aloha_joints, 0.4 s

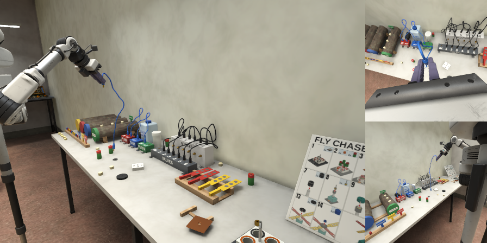R joints 82 97 -45 119 115 -79 9, 642 -44 462, 55 45 -70, 64 -77 0, 13. Torso joints 616. Base. Camera 597 -1282 504, 34 91 -22, 93 -36 -4
[1.433, 1.688, -0.782, 2.085, 2.006, -1.381, 0.160, 0.11, 0.616, 0.000, 0.000, 0.000]

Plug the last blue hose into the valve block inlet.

[1.444, 1.647, -0.810, 2.132, 1.972, -1.364, 0.164, 0.00, 0.616, 0.000, 0.000, 0.000]
